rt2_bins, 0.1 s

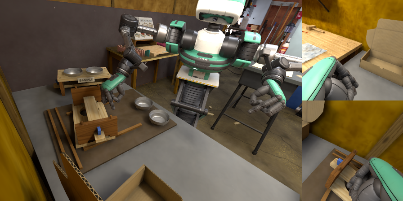R 629 -293 140, 16 13 -98, 86 -50 8, 0, tips 21 44 81, 18 47 124, 6 44 74, -10 40 66, -22 39 60. L 542 197 245, 42 -53 -74, -86 -50 -13, 0, tips 21 -44 80, 18 -48 124, 6 -43 74, -10 -40 66, -22 -39 60. Base. Camera 1049 -9 502, -81 -24 -53, -35 93 11

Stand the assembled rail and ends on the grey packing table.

0 128 110 126 130 130 120 255 128 128 128 128 128 128 128 128 128 128 128 128 128 128 128 128 128 128 128 128 128 255 128 128 128 128 128 128 128 128 128 128 128 128 128 128 128 128 128 128
